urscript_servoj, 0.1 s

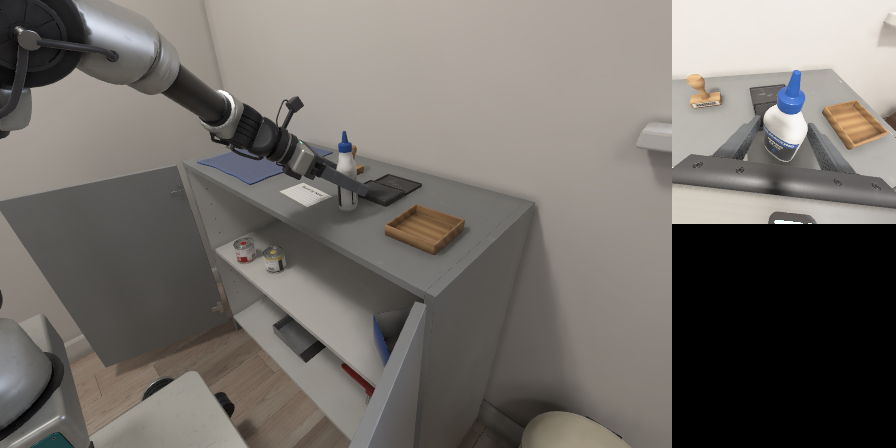R joints 36 35 54 108 74 -45 106, 688 -45 429, 75 -32 -58, -39 -92 0, 86. Torso joints 20. Camera 199 -533 730, 57 65 -51, 72 -69 -7
servoj([0.6314, 0.6129, 0.9382, 1.8772, 1.2875, -0.7898, 1.8529])
rq_move(84)
set_torso([0.020])

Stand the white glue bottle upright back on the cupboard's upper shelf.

rq_move(94)
